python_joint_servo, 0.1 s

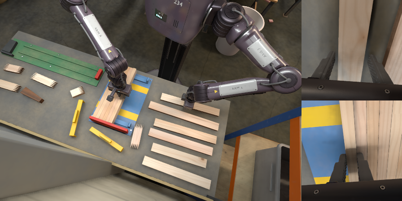R joints 97 14 -121 94 -60 5 -26, 449 -41 77, -1 1 -100, 27 -96 -1, 18. L joints 75 75 -116 127 -61 -21 65, 246 276 20, -11 -4 -99, 94 32 -12, 59. Torso joints 794. Base. Camera 699 261 933, -35 -17 -92, -57 82 6
right.servo_j([1.700, 0.240, -2.119, 1.643, -1.040, 0.094, -0.457])
right.gripper.move(0.018)
left.servo_j([1.305, 1.305, -2.030, 2.219, -1.056, -0.364, 1.137])
left.gripper.move(0.059)
torso.move(0.794)
base.move(0.000, 0.000, 0.000)

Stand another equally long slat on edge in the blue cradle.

right.servo_j([1.700, 0.240, -2.119, 1.641, -1.041, 0.097, -0.459])
right.gripper.move(0.033)
left.servo_j([1.306, 1.306, -2.029, 2.218, -1.057, -0.362, 1.135])
left.gripper.move(0.019)
